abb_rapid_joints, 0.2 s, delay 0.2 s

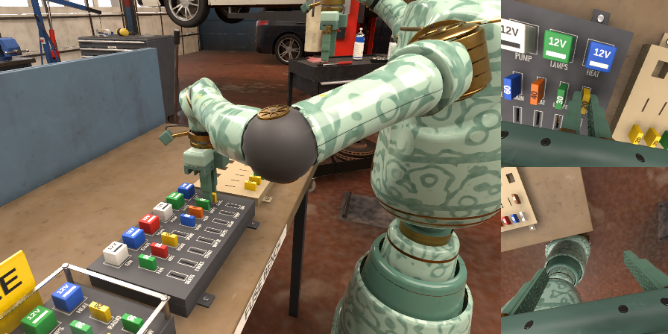R joints 142 61 -101 132 -98 119 -150, 331 -242 300, 0 0 -100, 0 -100 0, 110. L joints 78 54 -76 103 111 -108 83, 487 282 57, 0 0 -100, 0 -100 0, 11. Torso joints 289. Base. Camera 172 838 427, 33 -84 -43, -93 -36 -1
T_ROB_R: MoveAbsJ [141.6,61.2,-101.1,131.8,-97.7,118.7,-149.7], vmax, fine, tool0;
T_ROB_R: g_MoveTo 110.0;
T_ROB_L: MoveAbsJ [77.7,53.9,-76.3,103.3,111.5,-108.2,82.6], vmax, fine, tool0;
T_ROB_L: g_MoveTo 10.6;
Set_torso [288.9];
Set_base [0.0,0.0,0.0];

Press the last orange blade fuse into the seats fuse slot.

T_ROB_L: MoveAbsJ [77.7,53.9,-76.3,103.3,111.6,-108.2,82.6], vmax, fine, tool0;
T_ROB_L: g_MoveTo 22.7;
Set_base [0.1,0.0,0.0];
